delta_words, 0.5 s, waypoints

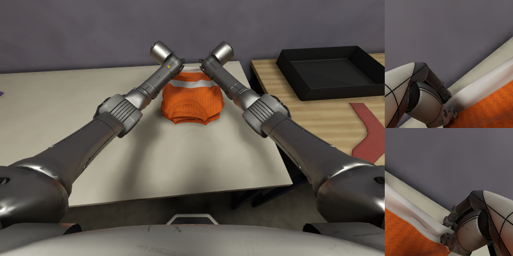R 108 548 776, 0 98 21, 0 -21 98, 2, tips 18 46 133, 26 63 136, 7 64 136, -11 56 131. L -112 547 777, 0 98 21, 0 21 -98, 4, tips 17 -41 134, 20 -61 135, 5 -62 136, -11 -55 131. Base. Head 0 55. Camera 1439, 0 82 57, 100 0 0

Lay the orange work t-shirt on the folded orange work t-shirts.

R away 3 open 4t499492502i498501500m500500499r500508500 L away 4 tipaway 0 open 1t499504500i504498500m501499500r500491500 B500500500
